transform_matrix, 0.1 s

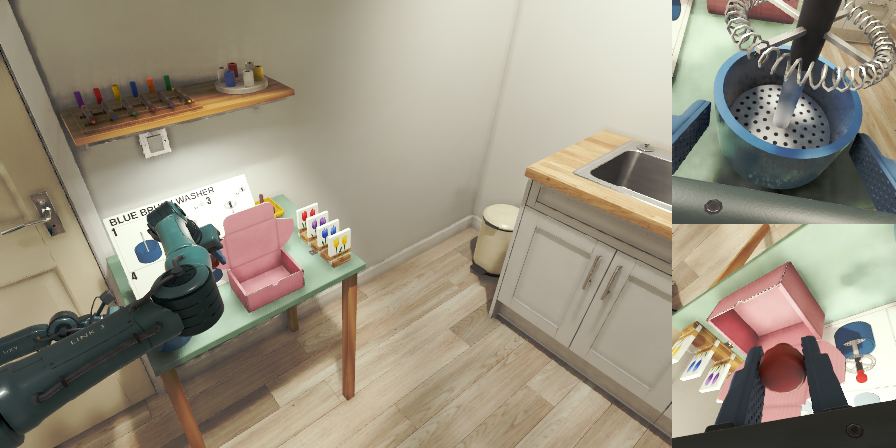R 578 -2 236, 44 8 -89, -73 61 -31, 28. L 435 113 42, 77 -46 -45, -51 -86 0, 110. Base. Camera 154 -716 900, 64 50 -58, 61 -79 -1
right matrix: -0.522 -0.729 0.443 0.578 -0.787 0.612 0.079 -0.002 -0.329 -0.307 -0.893 0.236; gripper: 0.028
left matrix: 0.389 -0.511 0.767 0.435 -0.230 -0.860 -0.456 0.113 0.892 0.001 -0.452 0.042; gripper: 0.110
base: 0.000 0.000 0.000

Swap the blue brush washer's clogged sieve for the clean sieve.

right matrix: -0.588 -0.754 0.292 0.535 -0.777 0.627 0.054 0.037 -0.224 -0.195 -0.955 0.223; gripper: 0.018
left matrix: 0.390 -0.512 0.765 0.449 -0.232 -0.859 -0.456 0.104 0.891 0.001 -0.454 0.038
